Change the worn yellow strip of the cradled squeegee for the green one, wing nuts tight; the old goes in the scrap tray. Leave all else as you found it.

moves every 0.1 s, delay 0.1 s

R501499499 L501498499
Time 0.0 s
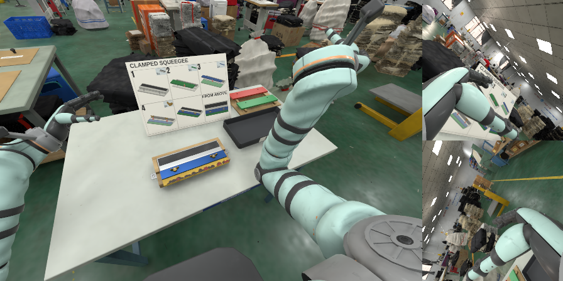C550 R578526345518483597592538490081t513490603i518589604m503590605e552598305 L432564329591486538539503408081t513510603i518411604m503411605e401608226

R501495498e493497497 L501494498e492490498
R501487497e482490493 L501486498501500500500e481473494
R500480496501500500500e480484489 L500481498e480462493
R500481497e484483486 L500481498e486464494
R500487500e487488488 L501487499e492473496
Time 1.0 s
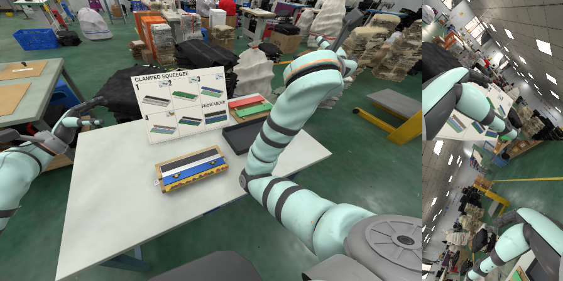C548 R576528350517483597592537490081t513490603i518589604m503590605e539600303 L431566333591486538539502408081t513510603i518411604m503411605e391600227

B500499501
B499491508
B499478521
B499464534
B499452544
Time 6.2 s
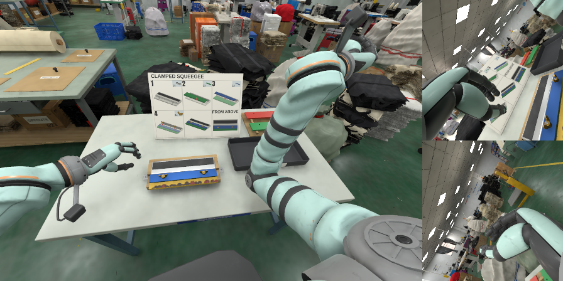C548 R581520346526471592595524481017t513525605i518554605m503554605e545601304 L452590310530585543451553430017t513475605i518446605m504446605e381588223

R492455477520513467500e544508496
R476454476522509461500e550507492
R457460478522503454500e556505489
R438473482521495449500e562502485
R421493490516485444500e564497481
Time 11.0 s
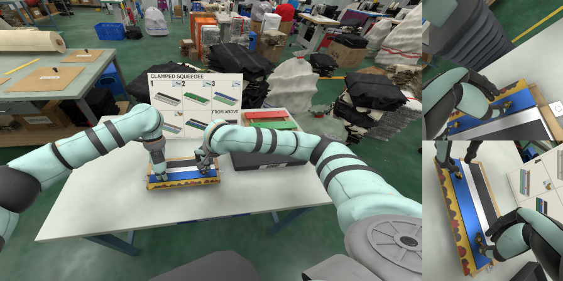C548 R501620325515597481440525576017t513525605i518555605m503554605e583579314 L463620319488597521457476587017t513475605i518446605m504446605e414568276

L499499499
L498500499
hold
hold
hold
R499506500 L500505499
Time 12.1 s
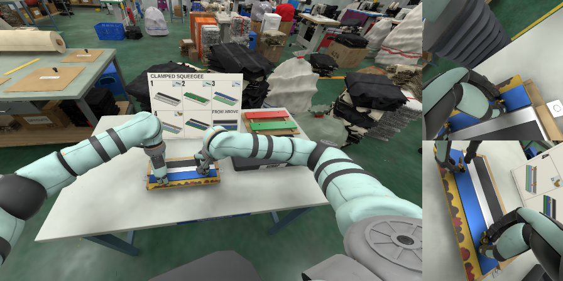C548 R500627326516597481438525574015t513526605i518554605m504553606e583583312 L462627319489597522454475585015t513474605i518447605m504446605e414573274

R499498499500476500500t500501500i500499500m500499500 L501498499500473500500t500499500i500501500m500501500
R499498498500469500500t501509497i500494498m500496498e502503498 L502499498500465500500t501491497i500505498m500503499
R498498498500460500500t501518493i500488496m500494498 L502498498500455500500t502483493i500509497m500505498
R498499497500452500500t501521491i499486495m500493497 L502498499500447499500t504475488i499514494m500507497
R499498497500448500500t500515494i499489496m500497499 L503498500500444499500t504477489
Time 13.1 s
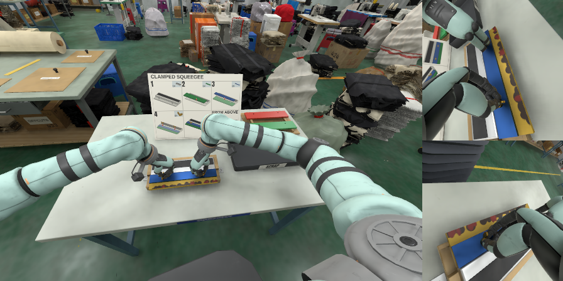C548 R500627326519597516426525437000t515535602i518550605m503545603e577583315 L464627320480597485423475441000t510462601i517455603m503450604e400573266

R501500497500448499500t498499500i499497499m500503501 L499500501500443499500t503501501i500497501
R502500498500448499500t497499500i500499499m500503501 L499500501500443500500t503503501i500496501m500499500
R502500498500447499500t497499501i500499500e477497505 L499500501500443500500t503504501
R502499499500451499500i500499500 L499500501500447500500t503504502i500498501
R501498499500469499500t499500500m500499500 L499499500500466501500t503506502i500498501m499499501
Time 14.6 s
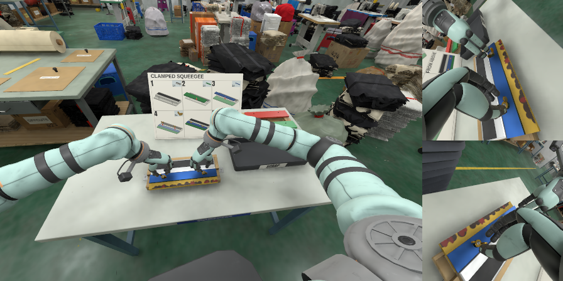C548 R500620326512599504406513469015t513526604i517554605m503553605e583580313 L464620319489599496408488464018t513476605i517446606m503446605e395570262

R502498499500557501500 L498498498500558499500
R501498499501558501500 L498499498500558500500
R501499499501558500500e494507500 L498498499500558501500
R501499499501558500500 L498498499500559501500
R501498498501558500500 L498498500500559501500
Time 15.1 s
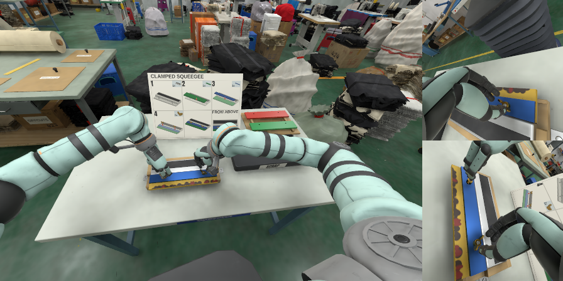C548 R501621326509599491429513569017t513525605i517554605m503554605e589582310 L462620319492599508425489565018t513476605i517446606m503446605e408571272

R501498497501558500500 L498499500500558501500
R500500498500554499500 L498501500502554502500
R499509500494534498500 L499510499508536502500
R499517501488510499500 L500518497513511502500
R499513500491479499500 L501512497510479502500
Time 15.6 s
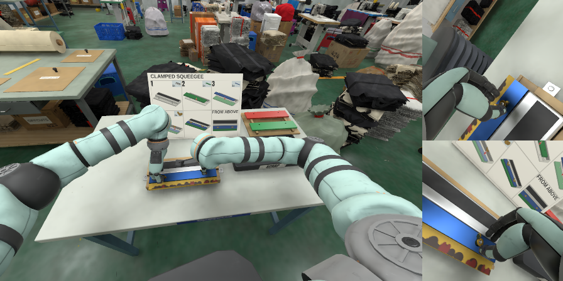C548 R501624325499598481504520598017t513525605i517554605m503554605e575582315 L462624319501598519499481598018t513476605i517446606m503446605e421569278

R498504499497454499500e515515487 L502503497504455501500
R498499499500444500500e516511489 L503499498500445500500
R498498499501442500500 L503498498499442499500
R498498499501442500500 L502498499500442499500
R497498498500442501500i501499500 L502499500500442499500t501499500
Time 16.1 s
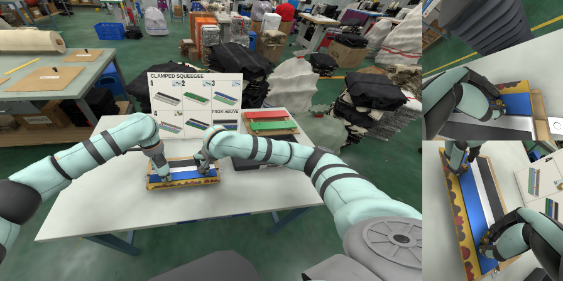C548 R500626326519597483428526565017t513525605i517555605m503554605e582587310 L463626319480597516425475561018t512476605i517446606m504445605e412575272

R498498497500442501500e497501500 L502499500500442499500e481507484
R499498497500442500500 L501498501500443499500m500501500
R499498497500442500500e484499506 L501498501500443499500t501498499
R499499496500442500500i500498500 L501499501500443500500m500502500
R500499496500442500500 L500499501500443500500e492498495
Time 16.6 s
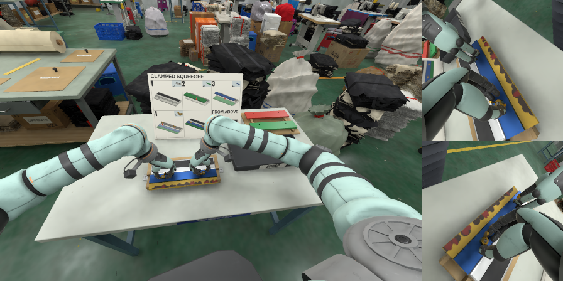C548 R500626326523597509409525466017t513524605i518555605m503554605e580587311 L464626319477597490411475461018t512476605i517446606m504445605e402576265

R501498496500442500500 L500498502500442499500
R501498497500442500500 L499498502500442500500
R502498498500442500500e474493507 L499498501500442500500
R502498497500442500500t499500499 L499499501500442500500t502498500
R502498498500451500500 L499498501501450501500
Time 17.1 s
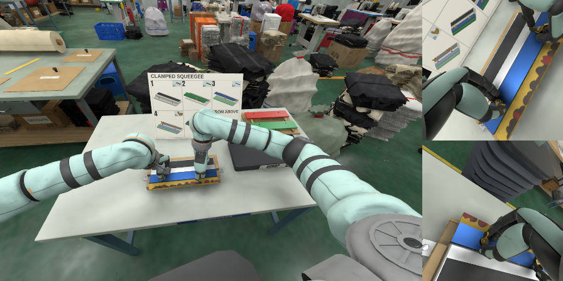C548 R500626325502597524490524403017t513524605i518554606m503554605e568584316 L464626320500597475494475403018t512476604i517446606m504445606e401574265

R501496499499491499500 L500496499503491501500m499502499
R499493500497530499500 L502493498504530501500
R499494500498530500500e508504498 L501494497503529501500
L500497498t500501500m500499500
Ri500501500 L500499499500502500500t499501501
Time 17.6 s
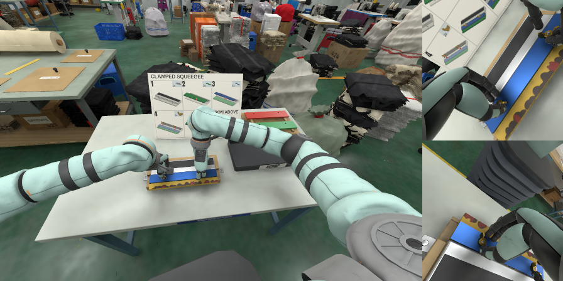C548 R500625325503598521488521403017t512524604i518553605m503554605e567582317 L464624320499598480492479402015t514474604i517446606m503447605e400572266

Rt500500501
Lt499501500
R500498499499504500500 L500498498500504500500
R499493500497525501500 L500494497503524499500
R499489501495546502500 L500489495506546498500
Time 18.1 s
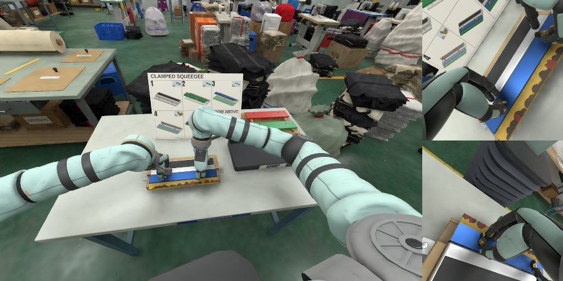C548 R500624325504598520480520404017t512524605i518554605m503554605e567582317 L465624320497598480484480403017t513476605i517446606m503446605e400573265

R500489502495555503500 L499488495506556497500e487504486
R501490502496557504500e532510486 L498490496505557497500e494505492
R502493501498558504500e531510484 L498493497503557497500e503503501
R502497501499558502500e528507486 L499496498501558498500e512503510
R502498501500557501500 L499498498500558499500
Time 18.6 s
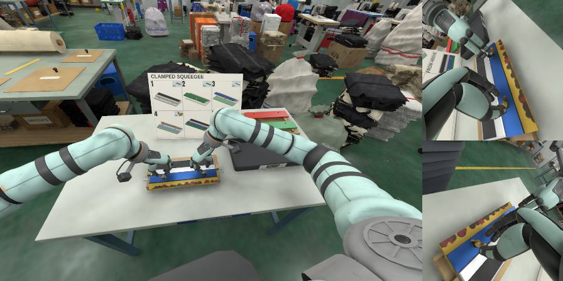C548 R500620326512599504406512469017t512524605i518554605m503554605e582585312 L463620319489599496408489464017t513476604i517446606m503446605e395574261

R501499500501557501500e514505491 L498499498500558500500
R501498499501557501500 L498498499500558500500
R501498498501558501500 L498498499500558500500
R501498498501558500500e484507504 L498498499500558501500
R501499498501558500500 L499498500500558501500
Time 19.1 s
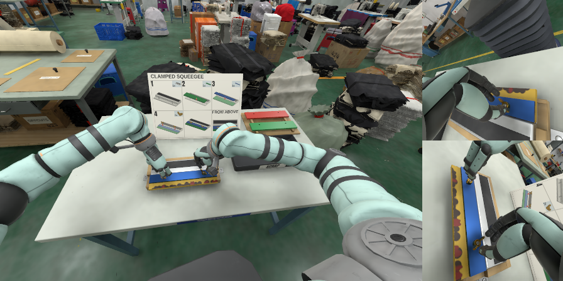C548 R501620326508599491429512569017t512524605i518554605m503554605e588586308 L462620319493599508425489565017t513476604i517446606m503446605e408572271

R501499498500557500500 L499498501500558501500
R501500499499553499500 L499501500502554502500
R500509500494535498500 L499511498508535502500
R499518501488510499500 L499518497513510502500
R498513500490479498500 L500512496510479502500
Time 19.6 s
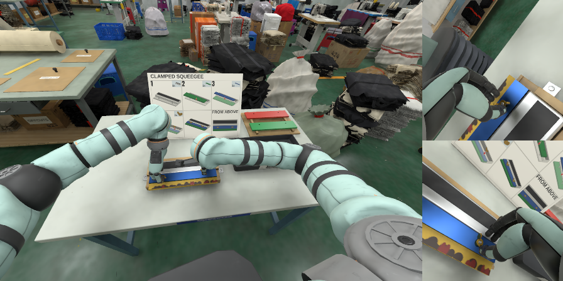C548 R501624325499598481505519598017t512524605i518554605m503554605e574587312 L462624319501598519499481598018t513476604i517446606m503446605e421570278

R498503500497454499500 L502503497504455501500e486512490
R498499499500444500500 L503499498501445500500
R498498499501442501500e512506491 L503498498500442500500t500499500m501500500
R498498499500442501500i500499500 L503499499500442499500
R498499498500442500500t500501499 L502499500500443499500
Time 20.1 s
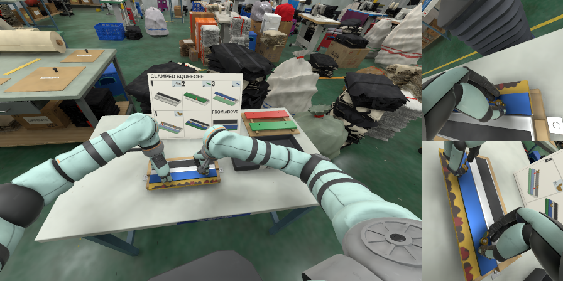C548 R500626326519597483428525565018t513524605i518555605m503554605e580592308 L463626319480597516425474560019t512477605i517446606m504445605e412577272

R498499497500442500500e496500502 L502499500500443499500t501498500
R499498497500442500500t499501499 L502499501500442499500
R499498497500442500500 L501499501500442499500m499501501e485504487
R499498497500442500500e481496508 L501498501500443499500
R500499496500442500500i500498499 L501498502500443499500t501498500m499502500
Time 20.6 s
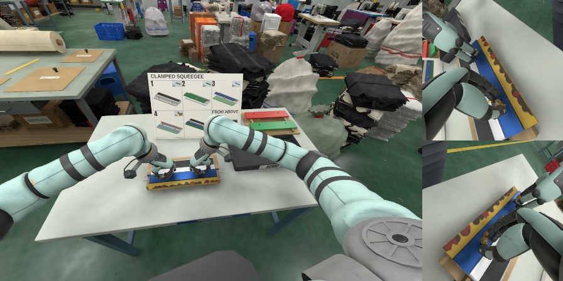C548 R500626326524597509410525466018t513524604i518555606m503554605e578591310 L464626319477597490412475461018t512476605i517446606m504445606e402578264

R500498496500442500500 L500499502500442499500
R501498497500442500500e476491511 L499499502500442500500t502498500e502500502
R502498497500442500500t499500500 L499499501500442500500
R502498498500442499500 L499499501500442500500
R502498499500450499500 L498498501501450500500t501499499
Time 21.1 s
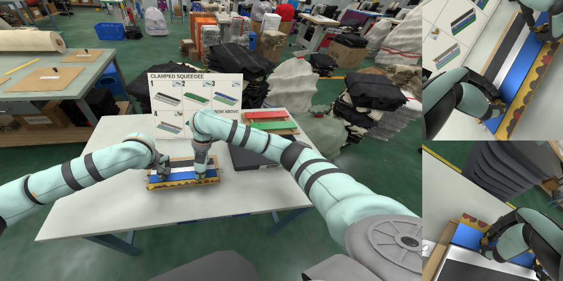C548 R500626325502597524490525404017t513524604i518554605m503554605e567587314 L464626320499597475494475403017t513475605i517446606m503446606e402577264

R500495499498491500500t500501500i500499500e494498502 L500495499503491500500
R499492500496534500500e508504497 L502492497504534500500m501502499
R499490501495554500500e518506495 L502490495505553500500m501501500
R500488502494558501500e524507492 L500488495507557498500t499501500m500499500
R500489502494558503500i500501500 L500489495506558497500
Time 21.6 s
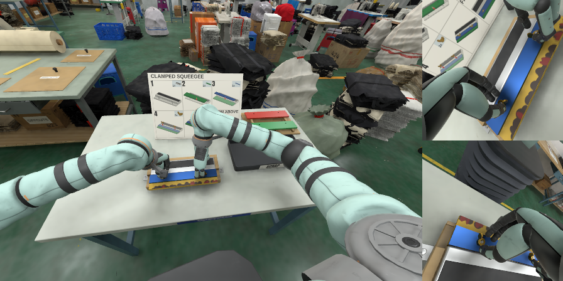C548 R499623325507598517464518408016t513525604i518553605m503554605e568585315 L464623319494598482468481407015t514474604i517446606m504447605e400576263

R501491502496558504500 L499490496505558496500
R502494502498558503500 L498493497503558497500
R502496501500558502500e527511484 L498496498501558498500e512503510
R501498500501558501500e520511485 L499498498500558499500e521502518
R501499500501558501500 L499498498499558499500
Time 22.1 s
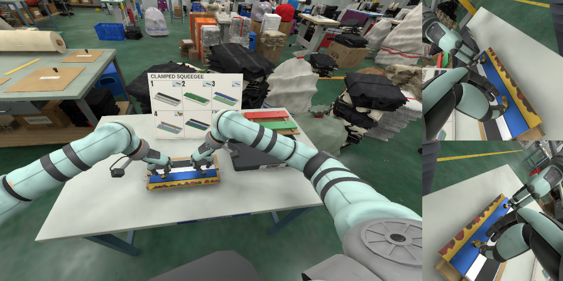C548 R500620326512599501401513489017t513525604i518554605m503554605e583589308 L463620319488599499402488485017t513475604i517446606m503446605e398577261

R502499500501558501500e506506493 L498497499499558500500
R502498499501558501500 L498498499500558500500
R501498498501558501500 L499498499500558500500
R500498498501558500500e476506506 L499498500500558500500
R500498498501557500500 L499498501500557501500
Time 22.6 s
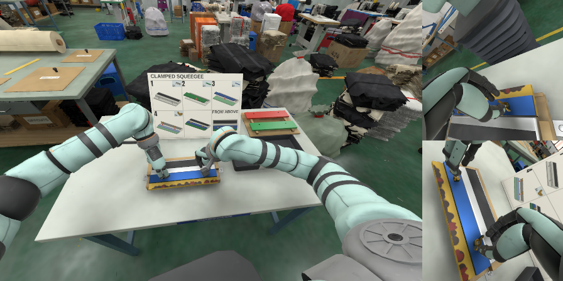C548 R501620326506599489445512583017t513525604i518554605m503554605e584592306 L462620319494599510441489580017t513475604i517446606m503446605e412573274

R500499498500553499500 L499500500501553501500
R500508500494535499500 L499509499507535502500
R500517501489515500500 L500518497513515501500
R500513500491505500500 L500513497510504500500
R500504499 L500503498
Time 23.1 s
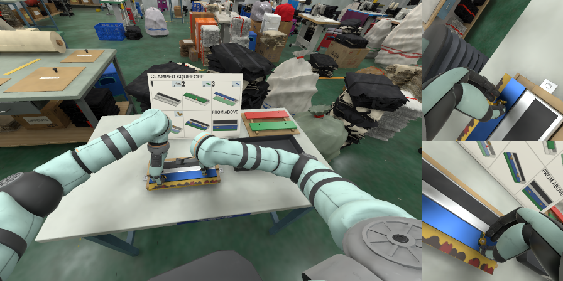C548 R501626325498597477506524597017t513525604i518554605m503554605e573593309 L462626319501597523502477597017t513475604i517446606m503446605e420574277

R500499499 L500499499501500500500
hold
hold
R499499499499475500500 L501499497500476500500
R498499499499451500500e512514486 L502498497500451500500e489508493
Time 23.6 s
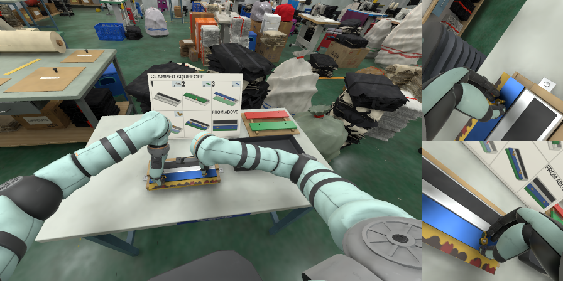C548 R501626325499597475502525597017t513525604i518554605m503554605e573594309 L462626319500597525497475597017t513475604i517446606m503446605e420576276

R498498500501443500500 L503498497500443500500
R498498499501442500500t499500500 L503498498500442499500
R497498498500442501500e507500497 L503498499500442499500t501500501
R497498498500442501500i500499500 L502499500500442499500
R498498498500442501500t498500500e496498503 L502499500500442499500m500501500
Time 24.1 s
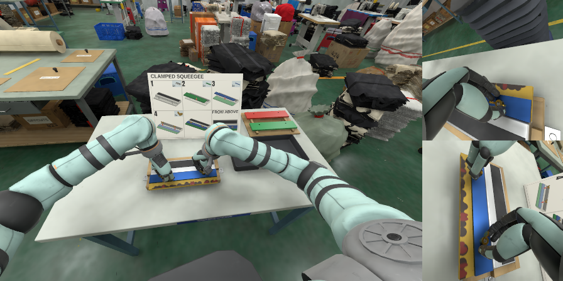C548 R500626326522597487416525548018t513524604i517555605m503554605e579597305 L463626319477597511413475543019t512477605i517446606m503445605e411580270

R499498497500442500500 L502498500500442499500t501498500
R499498497500442500500i501498500e486495509 L501499501500442499500t502498500e485505487
R499498497500442500500 L500499502500442499500t502498499m501502499
R500499496500442500500e479492511 L500499502500442499500t502498499
R501498496500442500500e478491511 L500499501500442500500e497500497
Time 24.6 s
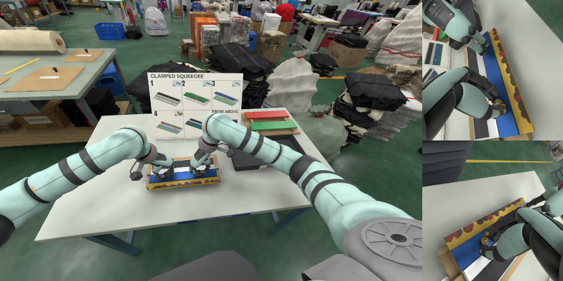C548 R500626325521597514419525446018t512524604i518554605m503554605e575594308 L464626319480597485422475443018t512476605i517446606m504445606e402581263

R501498497500442500500i500498500e477489511 L500498501500442500500
R502498497500443500500 L500498501501443500500
R502498497500443500500 L499498501501443500500
R502498498500450499500t500501500e485482512 L499498501501450500500m499502500
R501495500498491499500 L500496499502490501500
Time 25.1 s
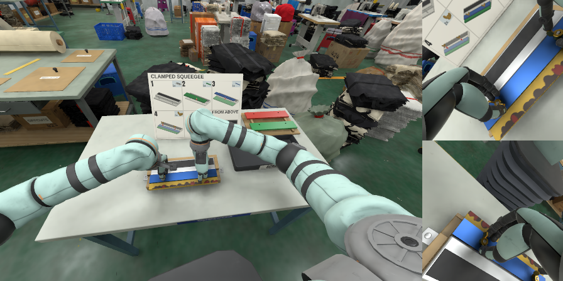C548 R500626325497597524510524404018t512524605i518554606m503554605e564588314 L464626320505597476513475404017t513476604i517446606m504445605e403580264

R499492501496535500500 L502492497504534501500m499502499
R499490501495554501500 L501489496506553500500
R499488501494558502500i500501500 L500488495507557499500t499500500m500499500
R500488502494559504500e528511488 L499489495507558497500
R501491502496559504500e530514484 L498491496505558497500e494503493
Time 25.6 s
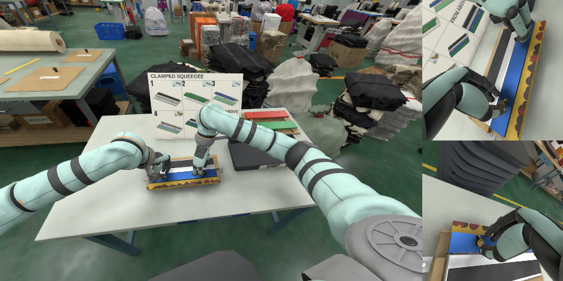C548 R500621325509599514445516418016t512525605i518553606m503554605e571586314 L464621319492599486449484416016t513475604i517446606m503447605e399580261

R502494502498558503500e529513483 L498493497503558497500t500501500e504502502
R501496501499558502500e526511484 L499496497501558498500e512499511
R501498500500559502500e521509486 L499498498500558499500e519496519
R501498500501559501500 L498499498500558500500
R502498500501558501500e505506493 L498498498500558500500
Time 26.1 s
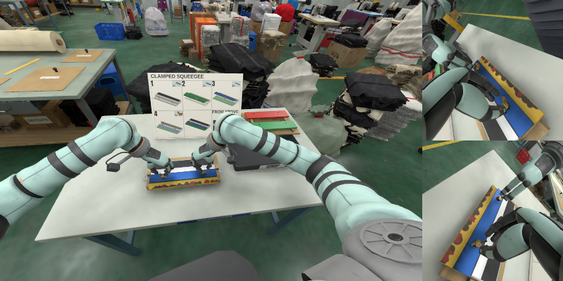C548 R500620326513599498401513511017t512525605i518554606m503554605e585591306 L463620318489599501401489506017t513476604i517446606m503446605e401579263

R501498499501558501500 L498498499500559501500
R501498498501558501500 L498498499500559501500
R501498498501558501500e477507505 L498498500500558501500
R500498498501556500500 L498499500500556501500
R500499499500553499500 L499500500501553501500
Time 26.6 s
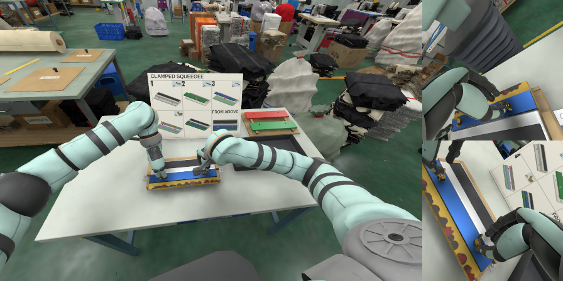C548 R501620325504599488464512592017t512525605i518554606m503554605e581594306 L462620319497599511459489591017t513476604i517446606m503446605e416572275

R500507500495536499500 L499508499506536502500e511500504
R499516501489514500500 L499518498513515502500e495517492
R498514500490486499500 L501515496511486502500
R498505499495459499500 L502504497505458501500
R498500499499445500500e514511487 L502499498501445500500e486512489
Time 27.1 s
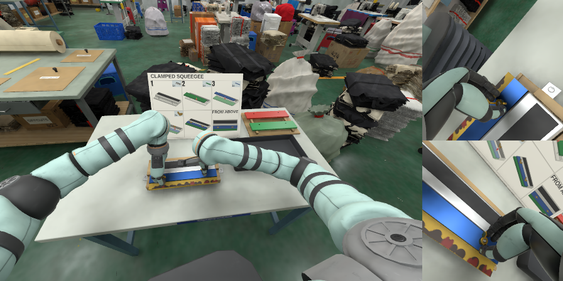C548 R501626325504597475486525596017t512525605i518554606m503554605e574596307 L462626319495597524481475595017t513476604i517446606m503446605e419575276

R498498499500442501500 L502498498500442499500
R497498499500442501500 L503499499499442499500
R497498498500442501500e503500499 L502499499499443499500m500501500
R498498498500442501500i500499499 L502498500500442499500t501498501
R498499497500442501500e492497506 L502498501500442499500e483508485
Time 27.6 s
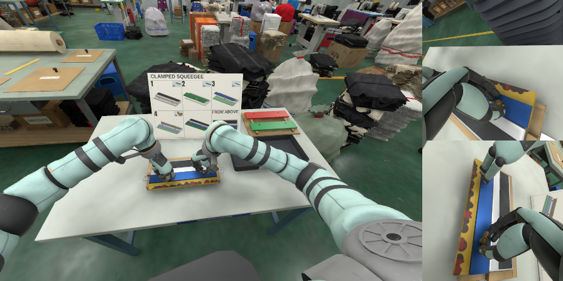C548 R500626326524597491409526532017t513524605i518555606m503554605e579598304 L463626318476597507407475527019t512477604i517446606m503445605e409580269

R499498497500442501500 L501499501500443499500
R499498496500442500500i500499500e483493510 L501499501500442500500t502498500
R500498496500442500500e480492511 L501499501500442500500t502498499m500502499
R500498496500442500500i500498500e479490512 L500498501500442499500e496501496
R501498497500442500500e478488512 L500498501500442499500
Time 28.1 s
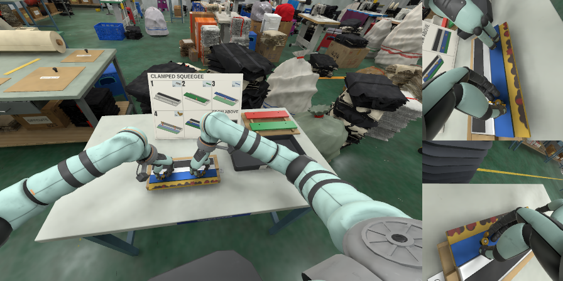C548 R500626325518597517430525433017t513524605i518554605m503554605e572595308 L464626319483597482433475430018t512476605i517446606m503445605e402581262

R502498497500442500500 L499498501500442500500
R502498497500443500500 L499499501500442501500
R502498498500446500500e485478514 L498499501500446501500m500502500
R501496499499482500500e497479512 L499496500502482501500
R499493501497526499500 L501493497504525501500m500502500
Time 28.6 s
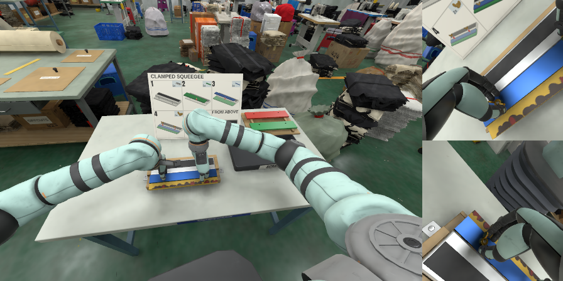C548 R500626325495597523519524405017t513524605i518554605m503554605e563586315 L464625320507597476522475406017t513475604i517446606m504446605e404579265

R499493501497532499500 L501494497503531501500m500502499
R500496499499515500500i500501500 L500497498502515501500t500501500m500499500
hold
Lt499501500
R500499500500502500500 L500498499500501500500
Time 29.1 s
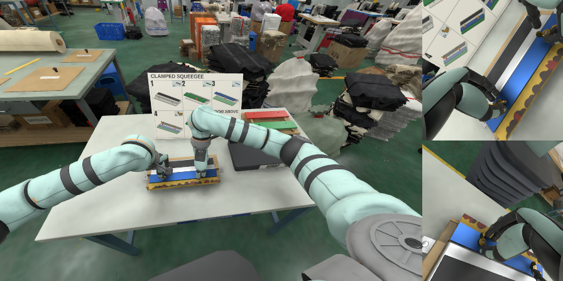C548 R500624325503598521488521403017t512525605i518554605m503554605e566583316 L464624320498598479492479403017t513475604i517446606m504446605e402580263

R500495500498520501500 L500494498502519499500
R500490501495543502500 L500490496505543498500
R500489501494554503500e527509490 L500489495506555497500
R500490501495557504500e530512486 L499490495505557497500e493502492
R501493501498558504500e531511484 L498492497503557497500e502502500
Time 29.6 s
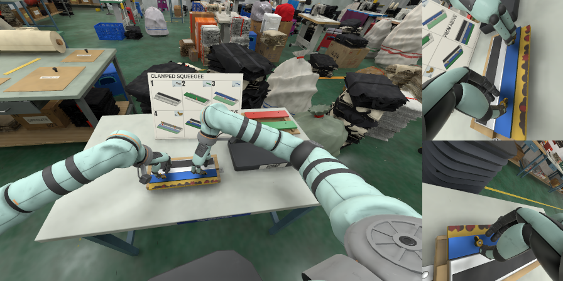C548 R500621325510599510431514429017t512525605i518554605m503554605e574585314 L464621319491599489434486426017t513475604i517446606m504446605e397580259

R502496501500558502500e528509484 L498496498501557498500e510500509
R502498501500557501500e522507487 L499498498500558499500e517497517
R501498500500557501500 L499498498500558499500
R501499499501558501500e507505493 L498498498500558500500
R501499499501558501500 L498498498500558501500
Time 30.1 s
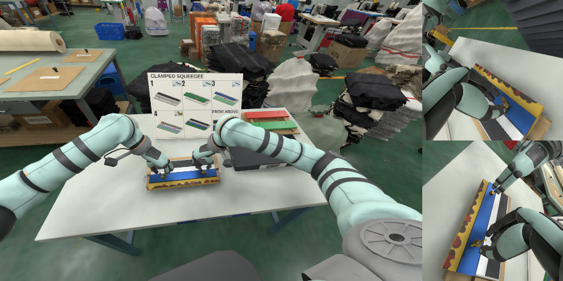C548 R500620326512599496405512528017t512525605i518554605m503554605e587588307 L463619319490599503403489523017t513475604i517446606m504446605e403579265

R502498498501557500500 L498498499500558501500
R501498498501557500500e477506507 L498499500500558501500
R501498499501557500500 L498499500500557501500
R500499499500555499500 L498499501501555501500
R500506499495539498500 L499507500506540502500e513497506
